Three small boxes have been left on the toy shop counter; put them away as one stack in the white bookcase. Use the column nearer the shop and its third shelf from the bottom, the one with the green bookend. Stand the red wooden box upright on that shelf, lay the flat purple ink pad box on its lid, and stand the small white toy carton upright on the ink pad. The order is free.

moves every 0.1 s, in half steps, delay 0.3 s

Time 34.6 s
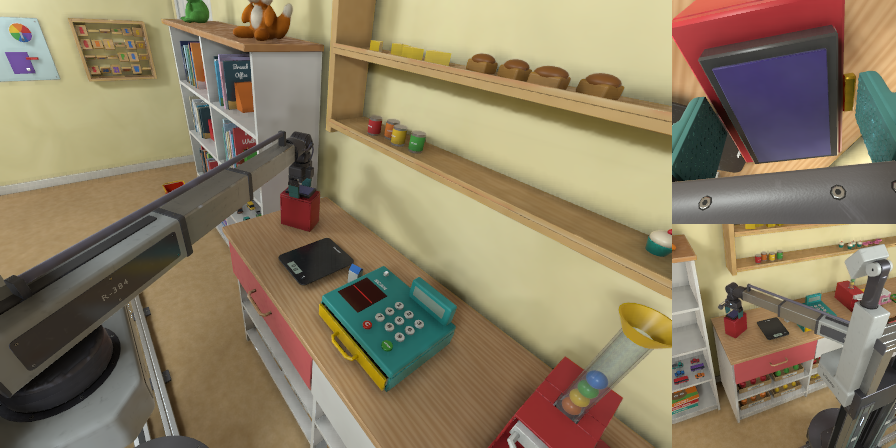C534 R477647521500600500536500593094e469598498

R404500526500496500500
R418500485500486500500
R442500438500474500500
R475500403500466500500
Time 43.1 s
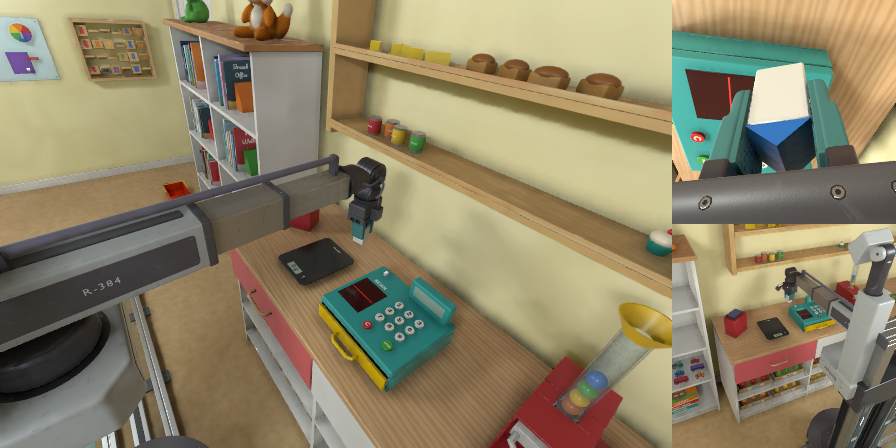C534 R530634438500600500558500581034e511585422

B500524500
B500536500
B500547500
R499500502 B500555500
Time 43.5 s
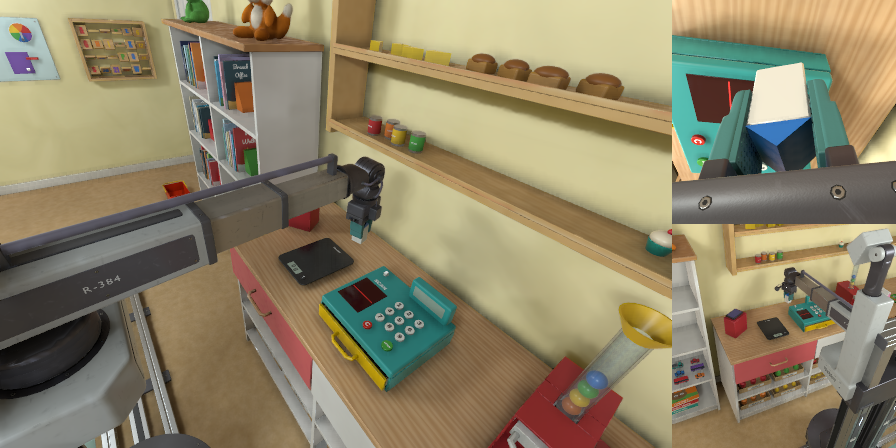C534 R528634441500600500558500581034e510585423

B500561500
B500564500
B500564500
B501561501
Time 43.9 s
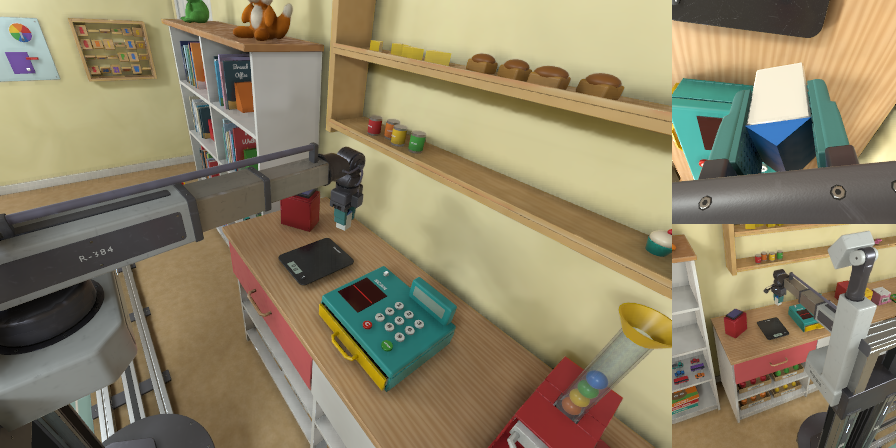C534 R515634458500600500558500581034e499585438

B501557501
B500549500
B500539500
B500527500
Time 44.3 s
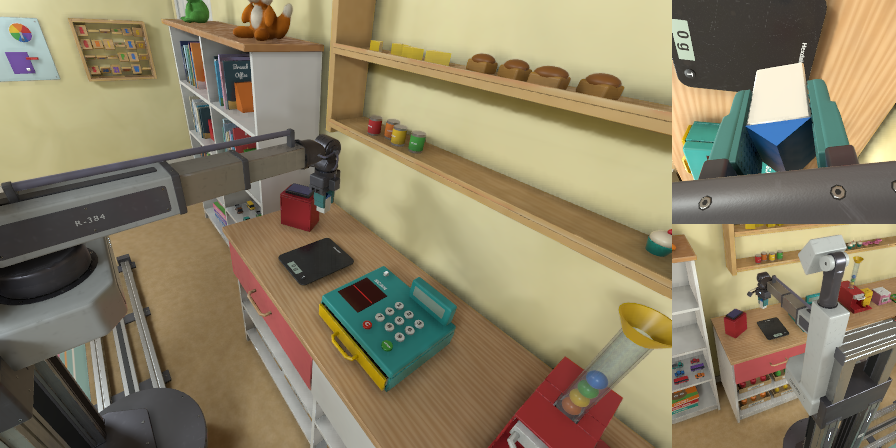C534 R499634481500600500558500581034e483585461

B500515500
hold
hold
hold
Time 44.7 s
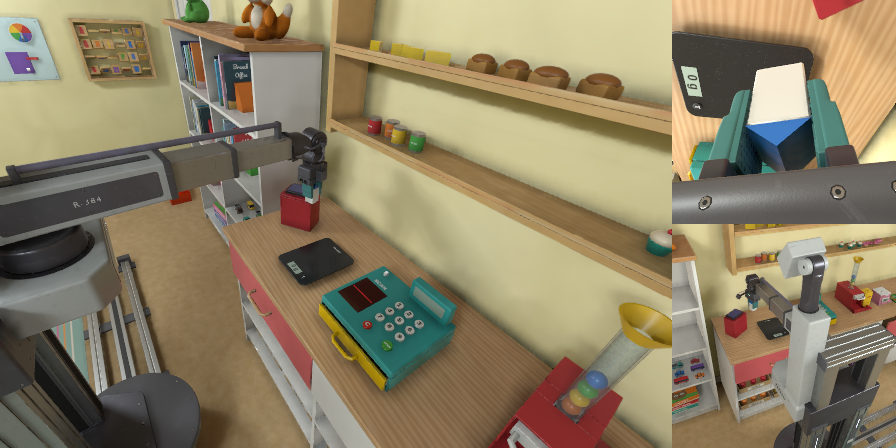C534 R490634493500600500558500581034e472585476

hold
hold
hold
R495500512500496500500
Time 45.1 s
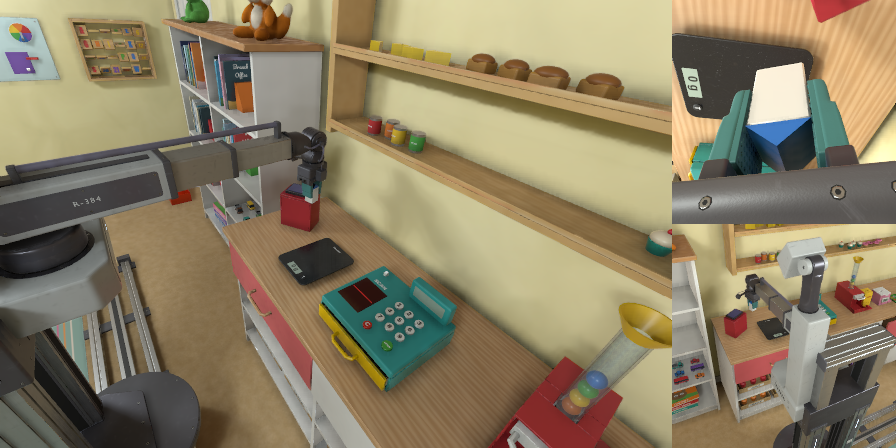C534 R490634493500600500558500581034e471585476

R488500526500494500500
R481500544500490500500
R476500556500486500500
R469500571500480500500
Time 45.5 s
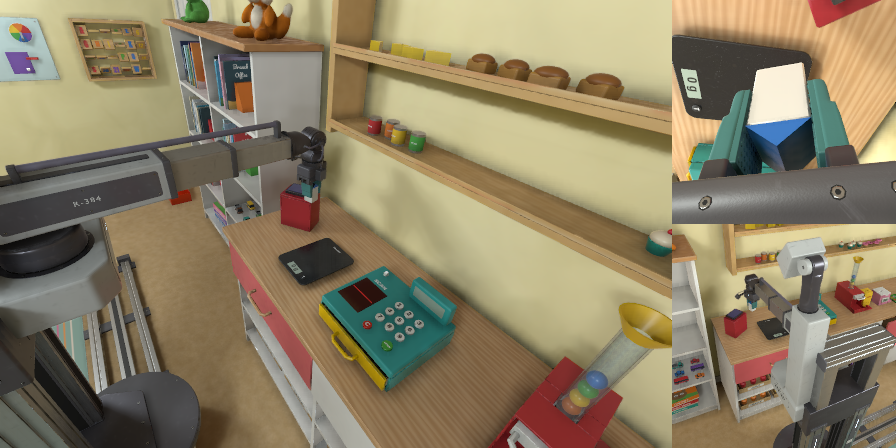C534 R489634494500600500557500582034e471585477

R465500578500478500500
R465500578500480500500
R470500566500482500500
R478500550502486501500
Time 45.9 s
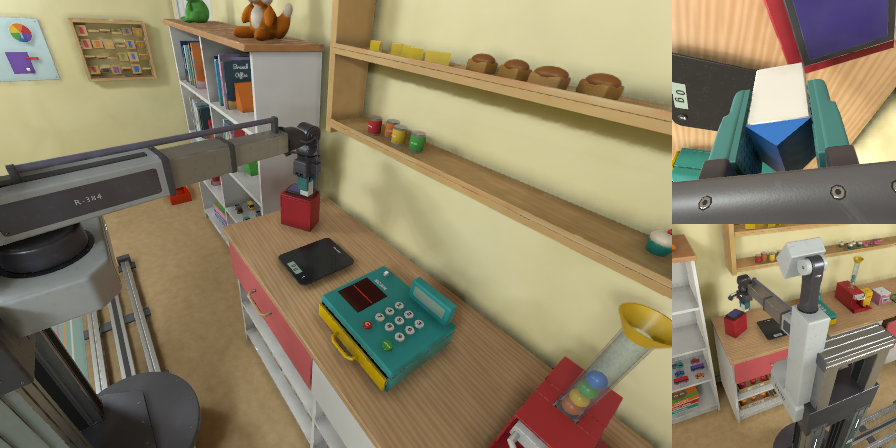C534 R484634507500600500547500588034e467585487

R484500537502490501500
R492500519
hold
hold
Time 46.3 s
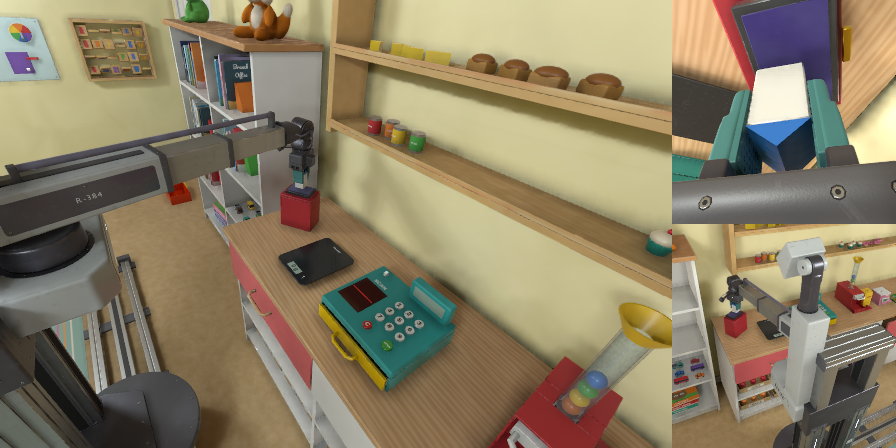C534 R478634519500600500537500593034e463585499

hold
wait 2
R500504500
R500512500e500512500
R500520500e499520502
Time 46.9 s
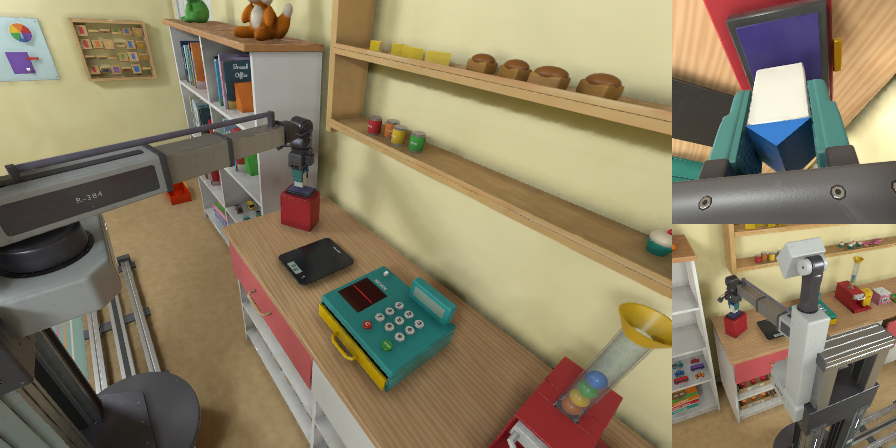C534 R477634521500600500536500593034e462585501

R500520500e500520500
hold
hold
hold
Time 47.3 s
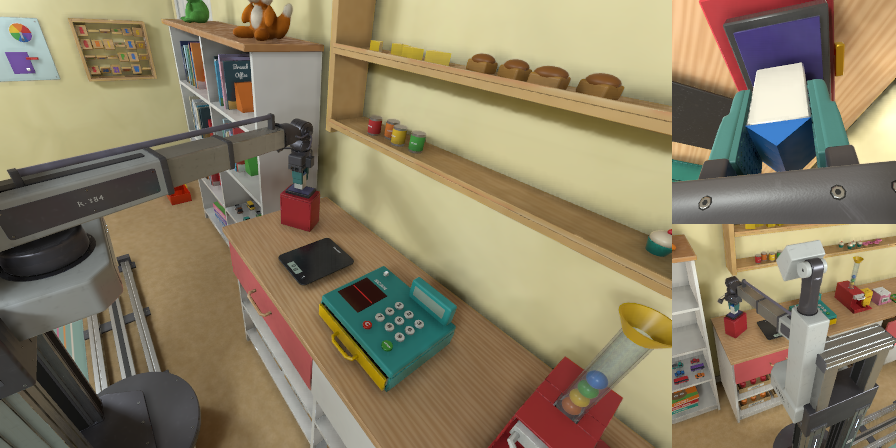C534 R477636521500600500536500593034e462587501

R500500500500500500527
hold
hold
hold
hold
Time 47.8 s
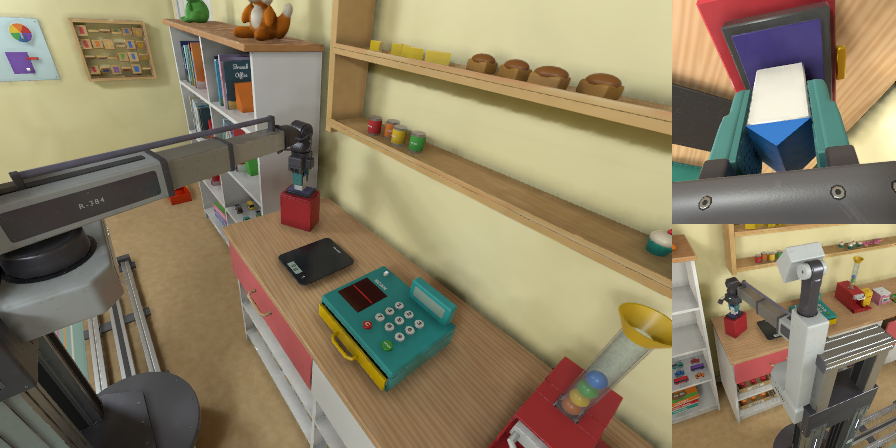C534 R477637521500600500536500593034e462588501

hold
hold
hold
R486500507500500500533
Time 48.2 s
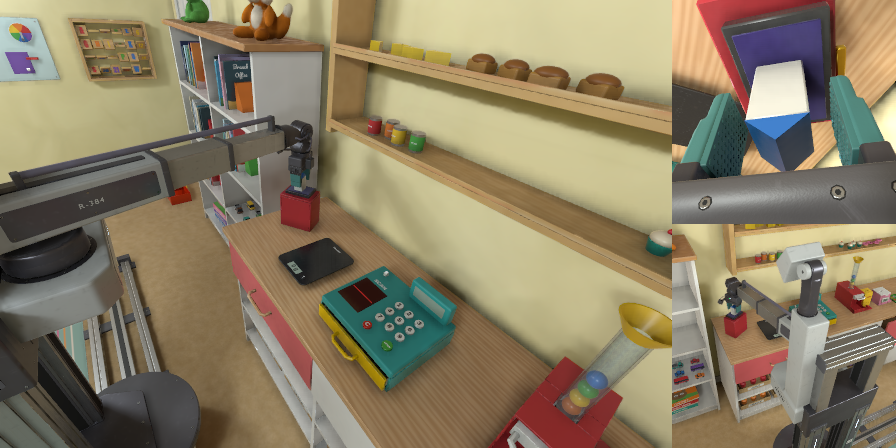C534 R477637521500600500536500593061e462588501

R470500511
R446500520
R436500522500500497500
R446500517496500489500
R468498507491500479500
R495494496488500471500
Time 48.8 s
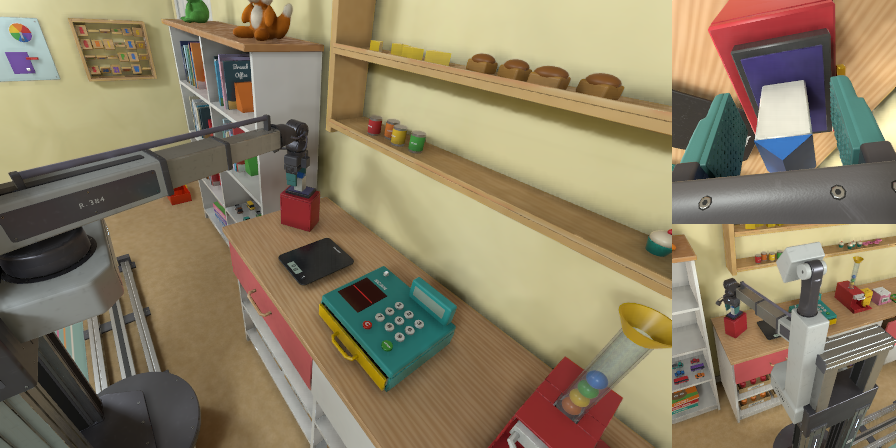C534 R472637523500600500536500593065e457588503

R518490489487500466500
R523486488487500463500
R518480491486500464500
R511476496484500463500
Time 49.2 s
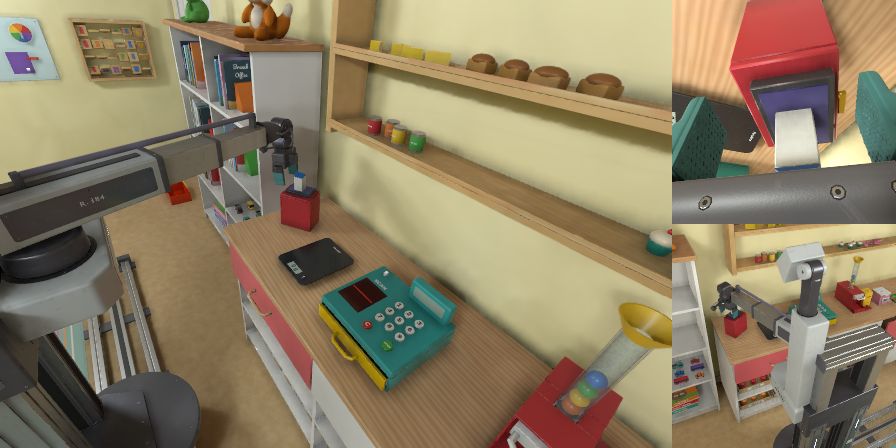C534 R464637525510599496536500593094e445588506

R510472498486500461500
R507468501487500463500
R504466501486500464500
R503466500488498468500
